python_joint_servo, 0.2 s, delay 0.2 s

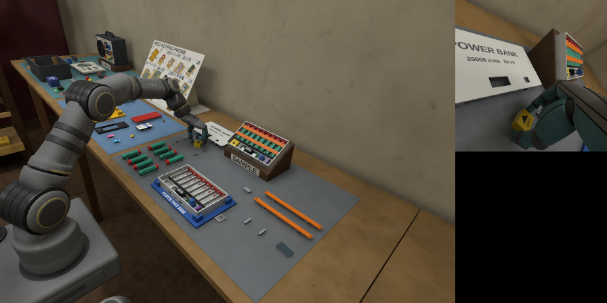R joints -23 41 0 66 -39 74 96, 584 108 18, 0 0 -100, 47 -88 0, 22, tips 13 15 105, 13 63 106, 5 37 62. Torso joints 417. Base. Camera 51 -585 508, 60 61 -52, 73 -68 6
arm.servo_j([-0.404, 0.708, -0.008, 1.155, -0.672, 1.286, 1.677])
arm.gripper.move(0.022)
arm.move_thumb(0.013, 0.015, 0.105)
arm.move_index(0.013, 0.063, 0.106)
arm.move_middle(0.005, 0.037, 0.062)
torso.move(0.417)
base.move(0.000, 0.000, 0.000)

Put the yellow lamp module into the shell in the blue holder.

arm.gripper.move(0.000)
arm.move_thumb(0.013, 0.026, 0.105)
arm.move_index(0.013, 0.052, 0.106)
arm.move_middle(0.005, 0.036, 0.062)
